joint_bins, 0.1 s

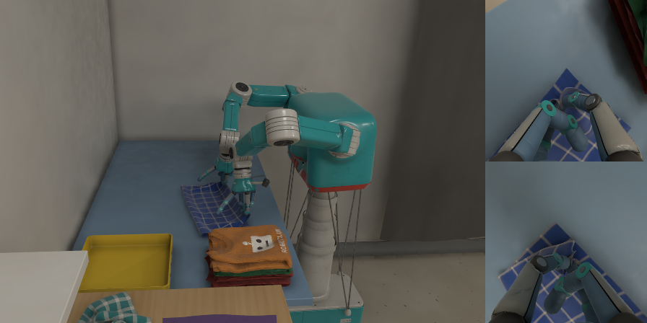R joints 106 9 -98 75 101 -87 -15, 429 5 47, 6 -35 -94, -13 93 -35, 0, tips 0 -3 120, -17 0 79, 0 9 122, -98 0 106. L joints 107 58 -114 121 94 -76 -3, 377 284 48, -6 35 -93, -16 92 36, 0, tips 0 3 119, -17 0 79, 0 -9 123, -98 0 106. Torso joints 354. Base. Camera 592 1574 786, -14 -91 -38, -99 13 4

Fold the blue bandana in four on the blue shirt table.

128 128 127 128 128 128 128 0 128 128 128 128 128 128 128 128 128 128 128 128 128 127 128 128 128 127 129 0 128 128 128 128 128 128 128 128 128 128 128 128 128 128 128 128
